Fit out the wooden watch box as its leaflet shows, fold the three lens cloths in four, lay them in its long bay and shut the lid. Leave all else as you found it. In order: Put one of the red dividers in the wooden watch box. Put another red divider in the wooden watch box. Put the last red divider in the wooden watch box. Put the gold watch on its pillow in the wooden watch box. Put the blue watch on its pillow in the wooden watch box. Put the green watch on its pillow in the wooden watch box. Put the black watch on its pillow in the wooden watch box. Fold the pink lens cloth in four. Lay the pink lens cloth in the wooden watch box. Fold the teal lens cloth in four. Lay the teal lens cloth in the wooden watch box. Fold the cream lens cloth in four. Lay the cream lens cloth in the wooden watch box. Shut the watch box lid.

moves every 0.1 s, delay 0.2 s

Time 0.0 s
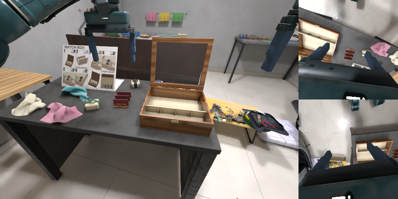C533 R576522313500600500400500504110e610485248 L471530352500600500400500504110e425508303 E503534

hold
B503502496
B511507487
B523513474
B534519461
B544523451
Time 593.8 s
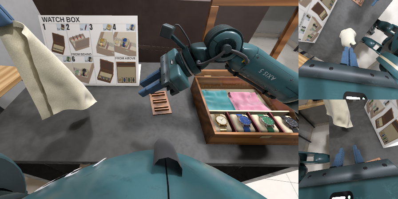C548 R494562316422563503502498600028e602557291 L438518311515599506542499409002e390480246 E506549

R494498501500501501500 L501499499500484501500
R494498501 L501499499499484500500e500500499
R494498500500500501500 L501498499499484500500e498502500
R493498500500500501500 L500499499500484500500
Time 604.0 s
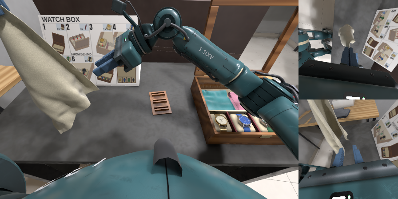C548 R463551325413547486484501599028e572557304 L441513308491599507503494600002e396475250 E506549

R493501505500490500500
R491504504500491500500
R489506502500492500500
R488506500500492500500
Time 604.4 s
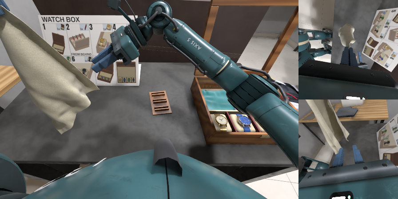C548 R460551328416547472469501595028e564556305 L441513308491599507503494600002e396475250 E506549

R488506499500492501500
R488506499500493501500
R489506499500493500500
R490505499500494500500
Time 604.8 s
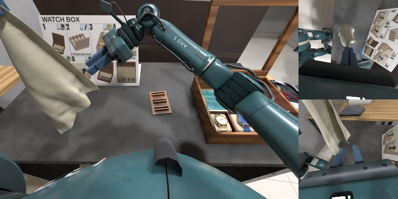C548 R455553328419546462458500591028e555555306 L441513308491599507503494600002e396475250 E506549

R492505499500496500500
R495504499500497500500
hold
R499500500
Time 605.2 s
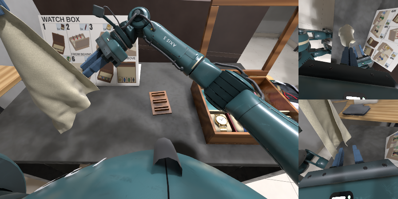C548 R451555328423546456451500587028e548553306 L441513308491599507503494600002e396475250 E506549

hold
hold
hold
hold
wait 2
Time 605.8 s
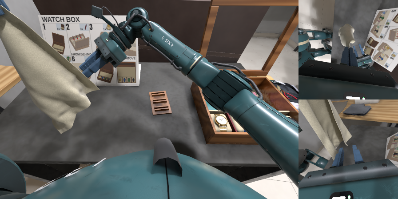C548 R451556328423546455450500587028e547553305 L441513308491599507503494600002e396475250 E506549

hold
R498501499
R496502497
R494503495
R492504493
R491504493
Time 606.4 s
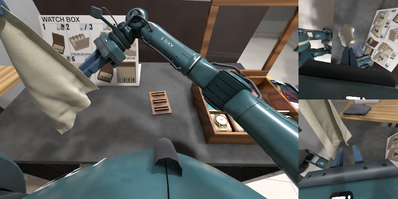C548 R450556327423546455450500587028e547553305 L441513308491599507503494600002e396475250 E506549

R492504494
R493504495
R492504495
R492504495
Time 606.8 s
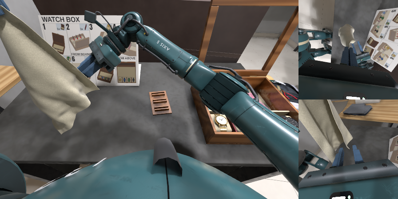C548 R447558325423546455450500587028e545554305 L441513308491599507503494600002e396475250 E506549

R493504496
R494503496
R495503497
R496503498
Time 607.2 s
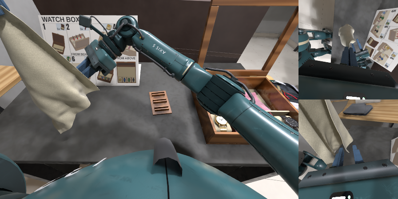C548 R443559323423546455450500587028e543555304 L441513308491599507503494600002e396475250 E506549

R497502499
R498501499
hold
hold
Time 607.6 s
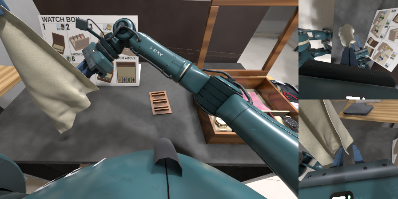C548 R442560322423546455450500587028e542556304 L441513308491599507503494600002e396475250 E506549

hold
hold
hold
R500500500500500500472
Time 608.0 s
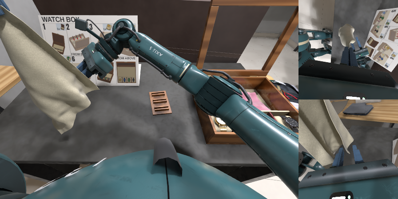C548 R441561321423546455450500587028e542556304 L441513308491599507503494600002e396475250 E506549

hold
hold
hold
hold
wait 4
